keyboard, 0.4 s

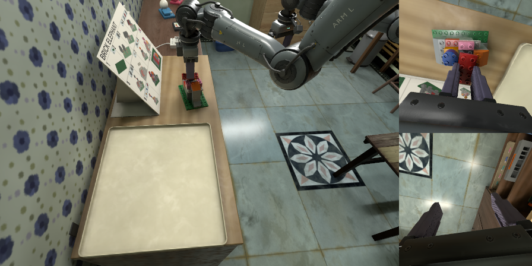R 354 482 855, 0 100 0, -89 0 -45, 94. L -25 474 663, 0 100 -1, 12 -1 -99, 25. Base. Camera 609, 2 79 61, 100 -3 0

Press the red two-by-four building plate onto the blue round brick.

L> d3 f2 w29 q7 x24
